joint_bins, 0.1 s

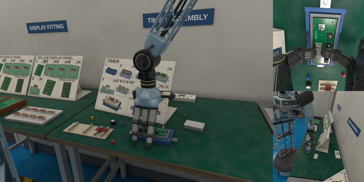R joints 14 87 25 117 48 -34 86, 450 106 821, 1 0 -100, -78 -62 0, 9, tips 0 -17 158, 30 107 171, 0 15 159, -30 95 176. Torso joints 871. Base. Camera 86 -453 1216, 46 82 -34, 86 -50 -5

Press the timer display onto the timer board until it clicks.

128 128 128 128 128 128 128 0 128 125 129 128 128 128 128 133 130 128 128 128 128 128 128 128
